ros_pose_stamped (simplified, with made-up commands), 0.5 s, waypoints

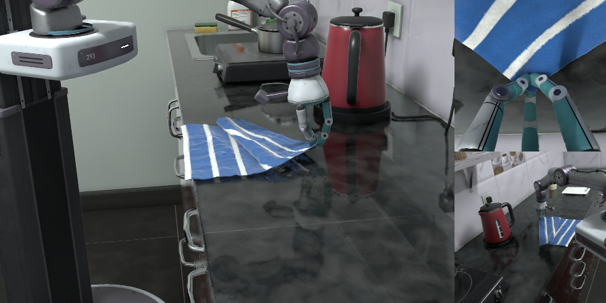R 605 61 37, 17 2 -99, 16 99 4, 0, tips 0 -4 125, 4 2 125, -7 4 126. Camera 948 -949 429, -43 82 -36, 89 46 -2
pose: {position: {x: 0.6052, y: 0.0609, z: 0.0370}, orientation: {x: 0.081, y: 0.993, z: 0.015, w: 0.082}}
gripper: {position: 0.0000}
thumb: {thumb_x: 0.0000, thumb_y: -0.0039, thumb_z: 0.1245}
index: {index_x: 0.0041, index_y: 0.0024, index_z: 0.1254}
middle: {middle_x: -0.0073, middle_y: 0.0042, middle_z: 0.1259}

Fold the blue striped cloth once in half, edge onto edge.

pose: {position: {x: 0.6432, y: 0.0405, z: 0.0305}, orientation: {x: 0.219, y: 0.960, z: 0.050, w: 0.166}}
gripper: {position: 0.0412}
thumb: {thumb_x: 0.0000, thumb_y: 0.0218, thumb_z: 0.1057}
index: {index_x: -0.0257, index_y: -0.0150, index_z: 0.0960}
middle: {middle_x: 0.0259, middle_y: -0.0153, middle_z: 0.0949}
